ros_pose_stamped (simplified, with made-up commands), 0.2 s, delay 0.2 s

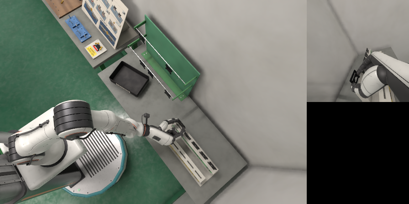R 660 -296 131, 88 -2 -48, -2 -100 1, 18, tips 22 39 177, 21 94 178, 9 62 94, -14 59 84, -31 58 76. Base. Camera 434 -340 1186, 18 22 -96, 79 -61 0
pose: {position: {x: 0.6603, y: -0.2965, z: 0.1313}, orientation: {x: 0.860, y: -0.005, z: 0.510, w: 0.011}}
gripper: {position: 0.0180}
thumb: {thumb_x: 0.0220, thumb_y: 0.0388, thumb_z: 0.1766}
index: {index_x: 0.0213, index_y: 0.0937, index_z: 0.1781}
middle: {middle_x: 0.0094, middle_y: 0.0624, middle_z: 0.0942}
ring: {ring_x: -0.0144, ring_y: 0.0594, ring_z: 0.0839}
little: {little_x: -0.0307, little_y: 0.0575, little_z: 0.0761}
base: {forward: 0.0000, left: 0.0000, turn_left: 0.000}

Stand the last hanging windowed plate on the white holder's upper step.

pose: {position: {x: 0.6557, y: -0.3014, z: 0.1225}, orientation: {x: 0.849, y: -0.008, z: 0.528, w: 0.014}}
gripper: {position: 0.0027}
thumb: {thumb_x: 0.0219, thumb_y: 0.0437, thumb_z: 0.1756}
index: {index_x: 0.0223, index_y: 0.0892, index_z: 0.1768}
middle: {middle_x: 0.0093, middle_y: 0.0624, middle_z: 0.0941}
ring: {ring_x: -0.0147, ring_y: 0.0597, ring_z: 0.0836}
little: {little_x: -0.0297, little_y: 0.0574, little_z: 0.0768}
